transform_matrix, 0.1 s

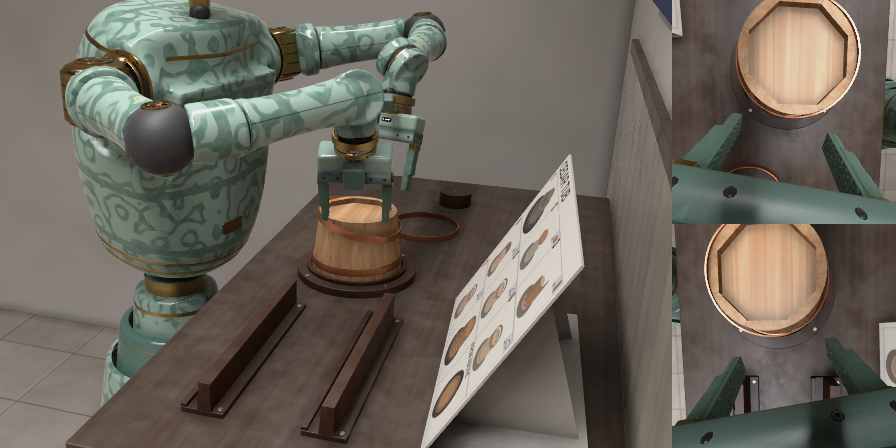R 470 -76 149, -13 28 -95, 89 45 1, 85. L 421 100 147, 1 -31 -95, -100 -5 1, 85. Base. Camera 1056 -1100 586, -48 80 -36, 85 52 2
right matrix: -0.427 0.895 -0.132 0.470 0.851 0.447 0.277 -0.076 0.307 0.006 -0.952 0.149; gripper: 0.085
left matrix: 0.053 -0.999 0.006 0.421 -0.950 -0.052 -0.308 0.100 0.308 0.010 -0.951 0.147; gripper: 0.085
base: 0.000 0.000 0.000

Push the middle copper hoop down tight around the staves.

right matrix: -0.429 0.894 -0.131 0.468 0.850 0.449 0.276 -0.071 0.305 0.008 -0.952 0.147
left matrix: 0.054 -0.999 0.006 0.421 -0.950 -0.053 -0.306 0.100 0.306 0.011 -0.952 0.148
